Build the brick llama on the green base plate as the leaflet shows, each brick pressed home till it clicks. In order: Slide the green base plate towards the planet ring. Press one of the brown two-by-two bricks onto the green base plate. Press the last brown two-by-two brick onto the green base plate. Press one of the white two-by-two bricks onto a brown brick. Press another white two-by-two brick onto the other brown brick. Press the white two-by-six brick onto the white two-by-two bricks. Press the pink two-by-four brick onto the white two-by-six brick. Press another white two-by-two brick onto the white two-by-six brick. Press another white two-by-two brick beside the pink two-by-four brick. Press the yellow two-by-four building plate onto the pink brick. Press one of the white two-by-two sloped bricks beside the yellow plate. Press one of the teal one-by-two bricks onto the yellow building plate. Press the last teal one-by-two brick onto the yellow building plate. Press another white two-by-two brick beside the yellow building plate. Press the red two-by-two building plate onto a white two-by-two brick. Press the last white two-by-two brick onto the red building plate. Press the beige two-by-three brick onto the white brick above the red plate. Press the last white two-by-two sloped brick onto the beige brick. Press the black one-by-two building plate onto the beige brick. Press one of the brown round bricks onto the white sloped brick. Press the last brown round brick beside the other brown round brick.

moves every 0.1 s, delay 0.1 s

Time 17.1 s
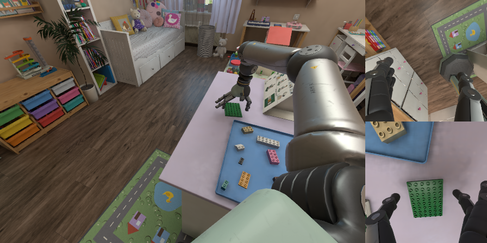C543 R572635416500600499401500513110t500435645i523602629m500563647r477602629e579544344 L331589237501600500585499552126t500576645i523426647m500426647r477426647e387495186 E468543

hold
hold
hold
hold
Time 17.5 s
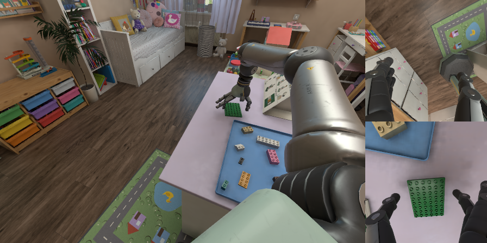C543 R572635417500600500401500513110t500435645i523602629m500563647r477602629e578545344 L331589237501600501585499552126t500576645i523426647m500426647r477426647e387495186 E468543

R500499498500501500500
R500498497
R500498498
hold
hold
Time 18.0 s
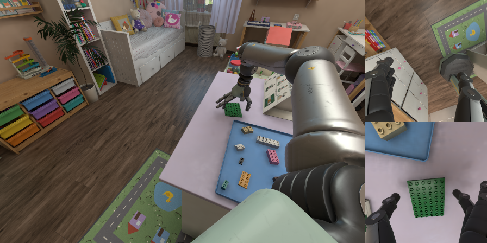C543 R572635416500600500401500514110t500435645i523602629m500563647r477602629e579545344 L331589237501600500585499552126t500576645i523426647m500426647r477426647e387495186 E468543

hold
R499507501500499500500
R499514502
R500517502
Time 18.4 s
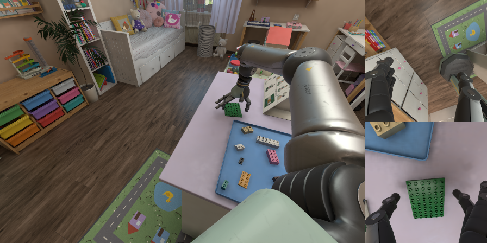C543 R572638417500600499401500513110t500435645i523602629m500563647r477602629e577546345 L331589237501600501585499552126t500576645i523426647m500426647r477426647e387495186 E468543

R500516501501499500500
R500510499
hold
hold
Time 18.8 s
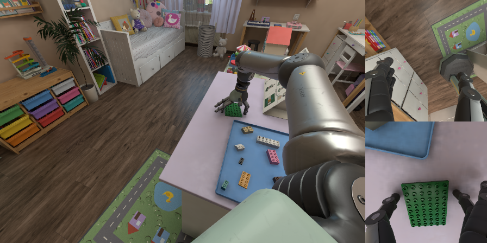C543 R572643417500600500401500512110t500435645i523602629m500563647r477602629e577549345 L331589237501600501585499552126t500576645i523426647m500426647r477426647e387495186 E468543

hold
Rt500503500m500499500
Rt500506500m500496500
Rt500509500m500492500
Rt500511500m500490500
Rt500505500m500499500
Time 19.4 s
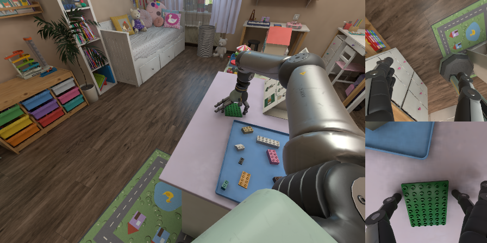C543 R572643417500600500401500512099t500441645i523602629m500558647r477602629e577549345 L331589237501600500585499552126t500576645i523426647m500426647r477426647e387495186 E468543

Rt500500501i500498502m500496501r500498502
Rt500501501i500494505m500493501r500494505
Rt500502501i500494505m500491501r500494505
Rt500504500i500494505m500492500r500494505
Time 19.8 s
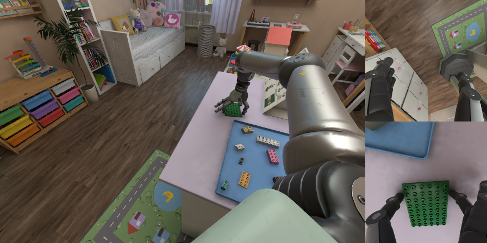C543 R572643417500600500401500512093t500443646i523601631m500554647r477601631e577549346 L331589237501600500585499552126t500576645i523426647m500426647r477426647e387495186 E468543

Rt500506500i500494505r500494505
R499499499i500493505r500493505
R492499500t500506500i500493505m500493500r500493505
R482499500500501500500t500506500m500492500
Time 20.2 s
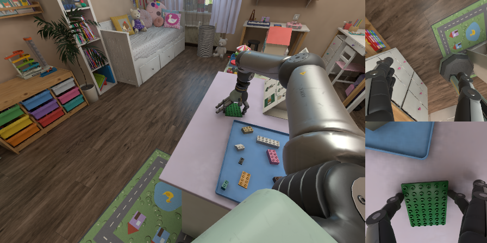C543 R571643418500600500401500513090t500444645i523592638m500552647r477592638e576549346 L331589237501600501585499552126t500576645i523426647m500426647r477426647e387495186 E468543

R471499500500502500500i500496503r500496503
R463499498500502500500t500506500
R459499490500503500500i500499500m500491500r500499500
R460499479500504500500i500502498r500502498
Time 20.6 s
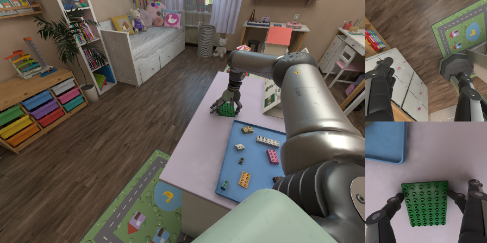C543 R560643418500600500401500515089t500445645i523588641m500552647r477588641e572549347 L331589237501600500585499552126t500576645i523426647m500426647r477426647e387495186 E468543

R468499467500504500500
R476499459500504501500i500498501m500492500r500498501
R481499456500504501500i500495503r500495503
R481500454499504501500t500507500m500491500
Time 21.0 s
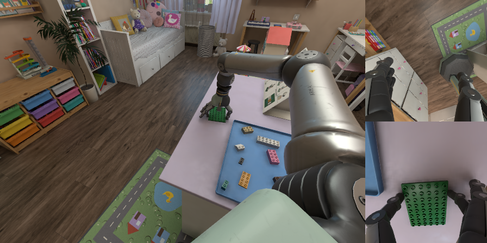C543 R545643405501600501402500521088t500445645i523589639m500551647r477589639e581547344 L331589237501600501585499552126t500576645i523426647m500426647r477426647e387495186 E468543

R481501454499504501500
R481501454499504500500
R482501454499504500500
R482501454499504500500t500507500i500498500m500491500r500498501
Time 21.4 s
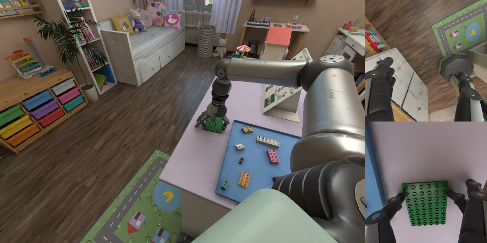C543 R537642385500600501404500527085t500447645i523584642m500550647r477584642e590549340 L331589237501600500585499552126t500576645i523426647m500426647r477426647e387495186 E468543

R481501453499504500500e504500498
R482501454499504501500e500497499
R482501454499504501500e497499501
R482502454499503500500t500505501i500501500m500492500r500501499
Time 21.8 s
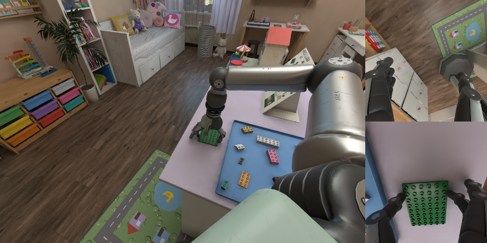C543 R528642363500600501406499534084t500448645i523582642m500550647r477583643e592549338 L331590237501600501585499552126t500576645i523426647m500426647r477426647e387495187 E468543

R482502456499503500500i500502500m500491500
R484501461498503500500t500505501
R488502470t500506500i500499500
R492502478499501500500r500499500
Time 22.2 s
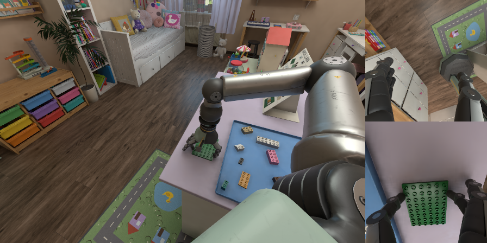C543 R520643346500600501408500538084t500447645i523584642m500549647r477584642e589549340 L331590237501600501585499552126t500576645i523426647m500426647r477426647e387495187 E468543

R496501487r500499501
hold
Ri500500501
hold
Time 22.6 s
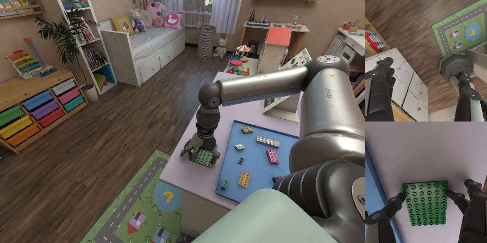C543 R519643342500600501408500539084t500448645i523582642m500549646r477583643e588549341 L331590237501600501585499552126t500576645i523426647m500426647r477426647e387495187 E468543

Rt500504500m500493500
Rt500502500i500499500m500498500
Rt500500501i500500499m500501500
R500500500t500499500i500500499
R500499500m500501500
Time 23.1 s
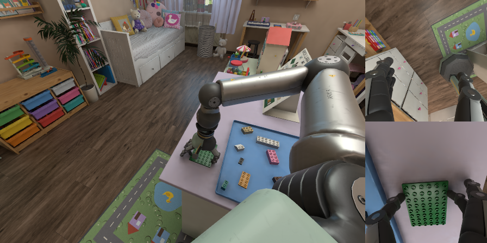C543 R519643341500600500408500539085t500447644i523582643m500550646r477583643e588549341 L331590237501600501585499552126t500576645i523426647m500426647r477426647e387495187 E468543

R500497500t500499500m500501500
R501493500t500497500m500503500e501493499
R501488500t500492500i500507496m500509500r500507496e501487498
R500483499i500513492r500513492e501485498
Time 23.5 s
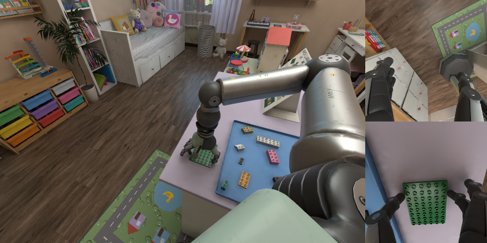C543 R519640341500600500408500539090t500445645i523582642m500553646r477583643e588545340 L331589237501600501585499552126t500576645i523426647m500426647r477426647e387495186 E468543

R500481499i500513492r500513491e500489499
R501483499t500498500i500509494r500511492e502488498
R501490500i500506496r500509493e500492499
R501497500500500500500i500505496e499497500
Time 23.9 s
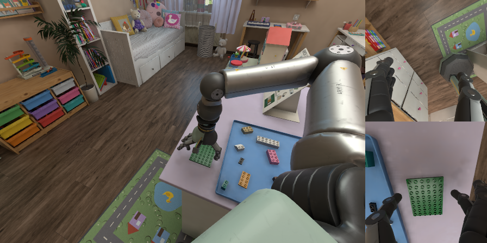C543 R519634341500600500408500539103t500439645i523595635m500560646r477596635e588542339 L331590237501600501585499552126t500576645i523426647m500426647r477426647e387495187 E468543

Ri500505497
Ri500504497r500501499
Rt500499500i500503498
hold
Ri500501499r500502498
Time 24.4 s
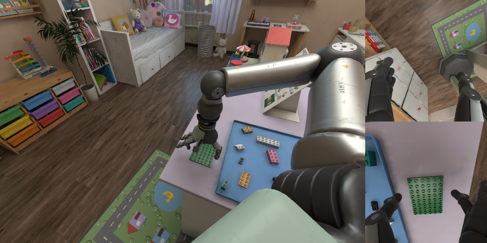C543 R519633342500600500408500539103t500439645i523603629m500560646r477601631e588541339 L331590237501600501585499552126t500576645i523426647m500426647r477426647e387495186 E468543

R501499500
hold
Ri500502498
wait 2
R501498499 L501497499
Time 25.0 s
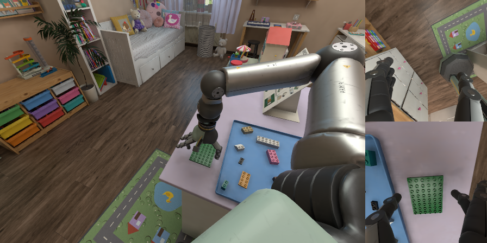C543 R519633342500600500408500539104t500438645i523601631m500560646r477601631e588541339 L331590237501600501585499552126t500576645i523426647m500426647r477426647e387495186 E468543

R501492499e499493500 L501492499e499493502
R501484499e499484501 L501484499e499485502
R501478499e499479500 L501477499e500479502
R501474499e500477500 L501473499e501477503
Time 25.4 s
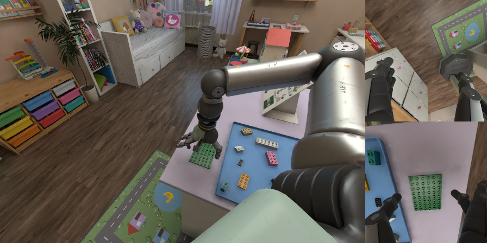C543 R519632342500600500408500539104t500438645i523601631m500560646r477601631e589541339 L331589237501600501585499552126t500576645i523426647m500426647r477426647e387494186 E468543

R500474500e499477500 L501474499e500478503
R500478500e499479501 L501478500e499480502
R501480500e499480501 L501480500e499481502
R501481499e499480501 L500480499e499480502
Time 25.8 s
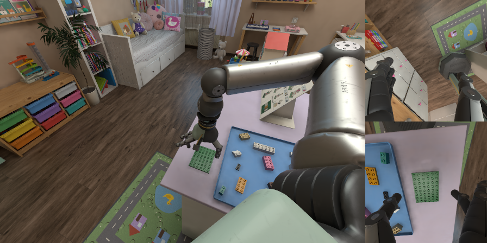C543 R519631342500600500408500539104t500438645i523601631m500560646r477601631e589540339 L331588237501600501585499552126t500576645i523426647m500426647r477426647e388494187 E468543

R501479499e499480501 L501479499e499479502
R501480499e499479501 L501480499e498480502
R501485499e498481502 L501485499e497482501
Re498489502 L501492499e497490501
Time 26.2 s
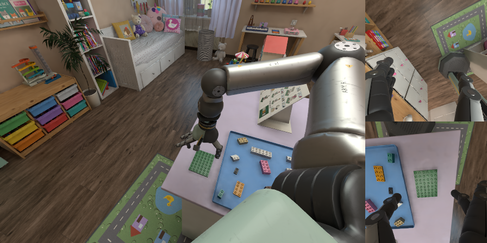C543 R519632342500600500408500539104t500438645i523601631m500560646r477601631e589542339 L331588237501600501585499552126t500576645i523426647m500426647r477426647e387495187 E468543

R500498500
hold
hold
hold
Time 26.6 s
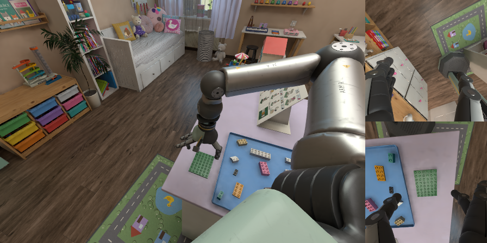C543 R519633342500600500408500539104t500438645i523601631m500560646r477601631e589541339 L331590237501600500585499552126t500576645i523426647m500426647r477426647e387495186 E468543

hold
R501499499 B500500496
B500500487
B499500475
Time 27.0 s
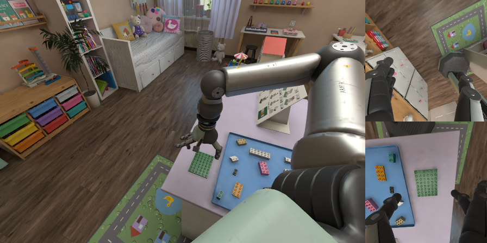C543 R519633342500600500408500539104t500438645i523601631m500560646r477601631e588541340 L331590237501600501585499552126t500576645i523426647m500426647r477426647e387495186 E468543

B499500464
B499500454
B499500445
B499500438
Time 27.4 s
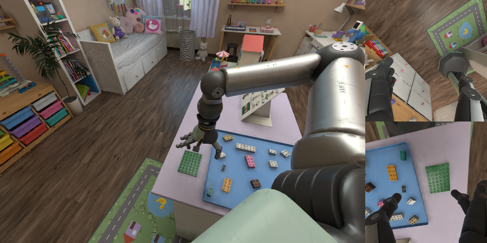C543 R519633342500600500408500539104t500438645i523601631m500560646r477601631e589541339 L331590237501600501585499552126t500576645i523426647m500426647r477426647e387495186 E468543

B499500432
B499500427
B499500424
B498500423
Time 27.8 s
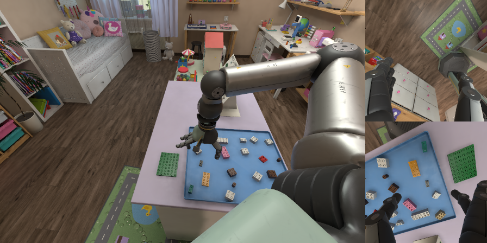C543 R519633342500600500408500539104t500438645i523601631m500560646r477601631e589541339 L331590237501600500585499552126t500576645i523426647m500426647r477426647e387495186 E468543

B498500424
B499500425
B499501429
B498500434
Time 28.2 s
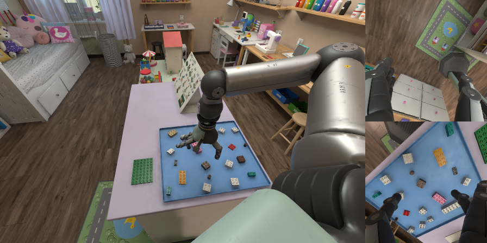C543 R519633342500600500408500539104t500438645i523601631m500560646r477601631e585541341 L331589237501600500585499552126t500576645i523426647m500426647r477426647e388495183 E468543

B499500441
B499500449
B499500459
B499500468
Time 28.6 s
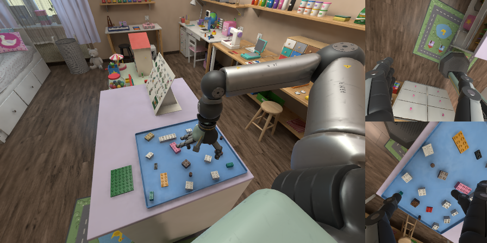C543 R519633342500600500408500539104t500438645i523601631m500560646r477601631e589541339 L331589237501600500585499552126t500576645i523426647m500426647r477426647e387495186 E468543

B500500479
B500500491
L500500499
hold
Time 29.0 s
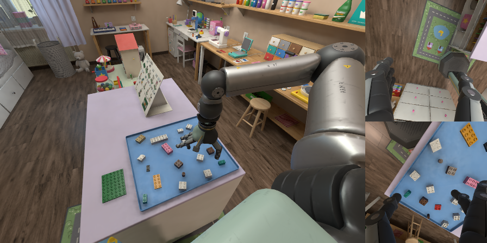C543 R519633342500600500408500539104t500438645i523601631m500560646r477601631e588541339 L331589237501600500585499552126t500576645i523426647m500426647r477426647e387495186 E468543

hold
hold
R497504500500495500500t500501500i500502498m500498500r500502498
R491508502500489500500t500505500m500495500
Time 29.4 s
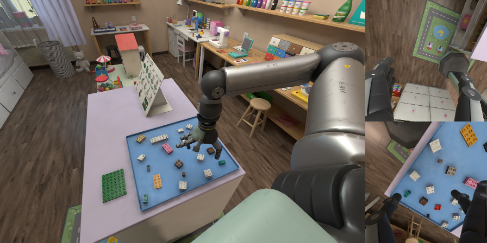C543 R518634342500600500407500536103t500438645i523601631m500559646r477601631e588541340 L331590237501600501585499552126t500576645i523426647m500426647r477426647e387495187 E468543

R486512503500482500500t500508500m500492500
R483515503500476500500t500511500m500489500
R482517503501471500500t500510500m500489500
R483516503501469501500m500488496e477500509
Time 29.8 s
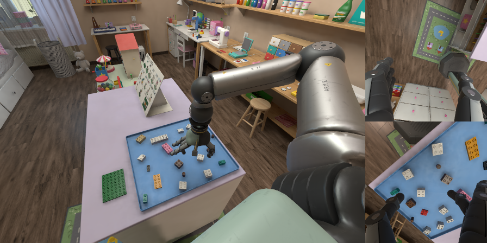C543 R511640343501600500400501502083t500447645i523600631m500549646r477600631e579542344 L331590237501600500585499552126t500576645i523426647m500426647r477426647e387495186 E468543

R482516503500468501500t500506500m500488491
R482516503500469500500t500506499m500489487
R482517503501469500500t500507496m500490488
R482518504501469501500t500508492m500490492
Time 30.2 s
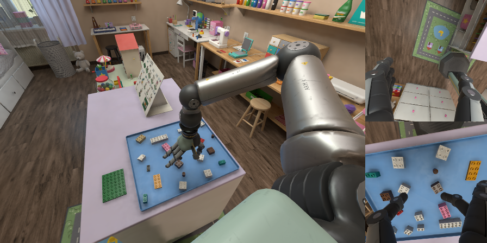C543 R503648345500600500411500455061t500454644i523600631m500533634r477600631e568543348 L331590237501600501585499552126t500576645i523426647m500426647r477426647e387495186 E468543

R482519504500470501500t500509489m500490496
R483520503500474500500t500510487m500490499e473505506
R487520502501485500500t500510491m500495500
R491518502t500508494m500495500
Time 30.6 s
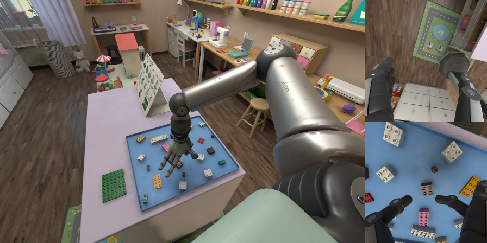C543 R496656346500600500432500427040t500465632i523600631m500523630r477600631e560545350 L331589237501600501585499552126t500576645i523426647m500426647r477426647e387495186 E468543

R496510501t500507498
Rt500506500
R502499499t500506501
Rt500502501
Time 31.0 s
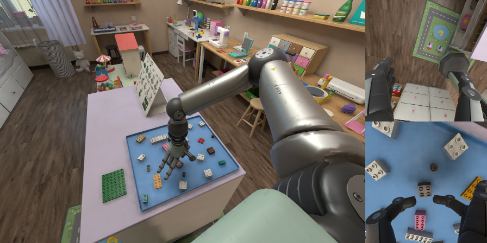C543 R494660347500600500432500426028t500474629i523600631m500520630r477600631e556548351 L331589237501600501585499552126t500576645i523426647m500426647r477426647e387495186 E468543

Rt500503499i500501499m500496498r500500499
Rt500502500i500503498m500500501r500502498
R501504501500499500500t500501500m500499500
R501513502499498500500t500502499i500501499m500497499r500502498
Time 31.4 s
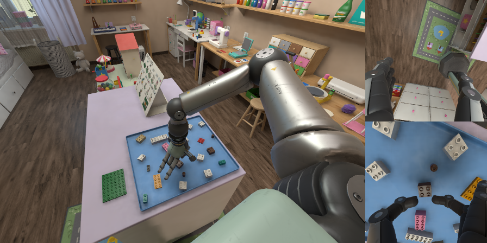C543 R494660347500600500432500426024t500476629i523601631m500518630r477598633e556548351 L331589237501600501585499552126t500576645i523426647m500426647r477426647e387495186 E468543

R501516502t500502500i500502498m500501500r500504496e499514502
R501512501i500501499e500517501
R502506500r500504496e500512500
hold
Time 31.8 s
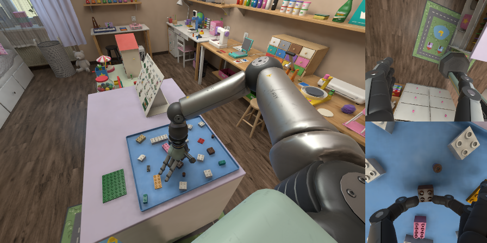C543 R494666348500600499434500425023t500478629i523602629m500519630r477598633e556554351 L331589237501600501585499552126t500576645i523426647m500426647r477426647e387495186 E468543

R501499499
Rr500506494
hold
Rt500501500m500499500r500505496
R500500499501500500500t500503499i500497502m500496499r500502498
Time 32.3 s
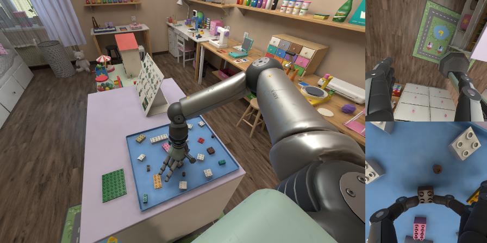C543 R494666348500600499434500425023t500478629i523603629m500519630r477599633e556554351 L331589237501600501585499552126t500576645i523426647m500426647r477426647e387494186 E468543

Rt500502500i500501500m500499500r500503497
R501501499i500501500m500499500
R501502499t500503499i500497502m500496499r500497502
R501503499t500500501i500500501m500500501r500501499
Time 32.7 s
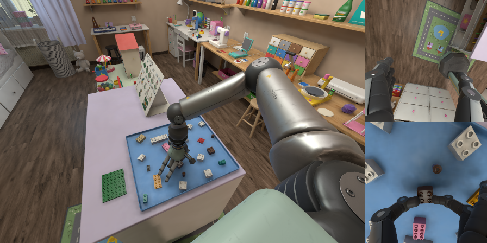C543 R494666347500600500434500425019t500480629i523603629m500517630r477602630e556554351 L331589237501600501585499552126t500576645i523426647m500426647r477426647e387495186 E468543

Ri500501499m500501501
Rt500500501i500503497
Ri500504497m500502501
Ri500503497
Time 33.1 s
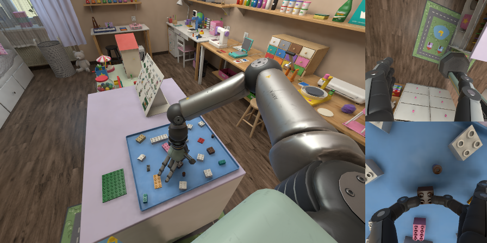C543 R494666348500600500434500425018t500481628i523600632m500517630r477602629e556554351 L331589237501600501585499552126t500576645i523426647m500426647r477426647e387495187 E468543

Ri500503497m500503501
Rt500499501i500501499m500498501
R501500499m500496501
R501499499
Rt500501500m500500501
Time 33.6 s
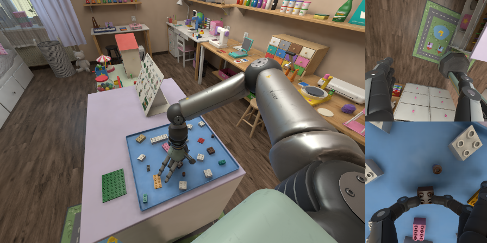C543 R494666347500600500434500425018t500480629i523603629m500516630r477602629e556554351 L331589237501600501585499552126t500576645i523426647m500426647r477426647e387495187 E468543

Rt500504499i500498502m500497498r500499501
Rt500506497i500494505m500494496r500495504
R502498500t500507496m500491494r500494505
R501494499t500506497i500494505m500492495r500494505
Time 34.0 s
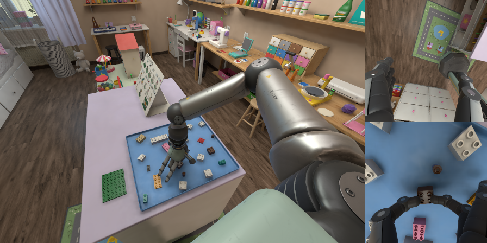C543 R494666347500600500434500425017t500481629i523598633m500516631r477599632e556554351 L331589237501600501585499552126t500576645i523426647m500426647r477426647e387494186 E468543

R500487499i500494505m500491495r500494505
R500481499i500494505r500493505
R490477497500501500500t500507497i500493505r500493505
R473476493500503500500m500490495r500493504
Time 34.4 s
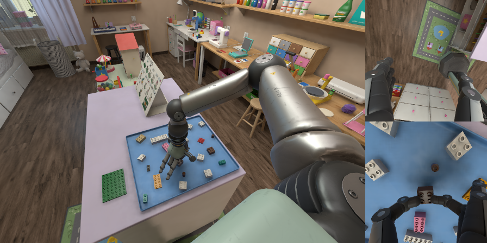C543 R492659347500600500433500426017t500481629i523592638m500516630r477591638e556550351 L331589237501600501585499552126t500576645i523426647m500426647r477426647e387494186 E468543

R457482490500506500500r500493504e459491502
R447493488500509500500i500498501r500493504e446498500
R441500487500511500500i500497501r500493504e442504497
R441502486499512500500t500507496i500497502r500493504e440508492
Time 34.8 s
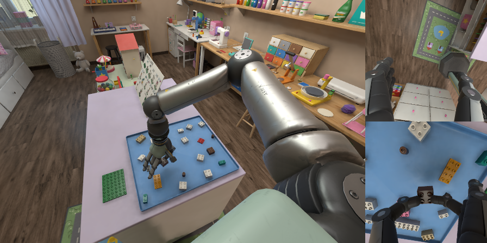C543 R470655342500600500424501435017t500481629i523587641m500516631r477583643e535549351 L331590237501600500585499552126t500576645i523426647m500426647r477426647e387495186 E468543

R441501487500512501500i500496502
R442501487500512501500i500495502
R443501486500512500500i500498501
R442501486500512501500i500497501
